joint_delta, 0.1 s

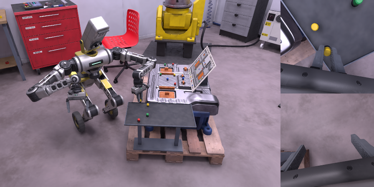R joints 63 64 -52 135 63 -109 89, 388 -283 613, 39 -23 -89, -50 -87 0, 110. L joints 74 44 -74 108 73 -95 70, 451 177 541, 14 2 -99, 15 -99 0, 17. Torso joints 13. Base. Camera 1522 -571 1505, -67 47 -57, 58 82 -1

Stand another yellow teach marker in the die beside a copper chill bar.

R500500500500500499500500 L499525507519507497503483 B500500500
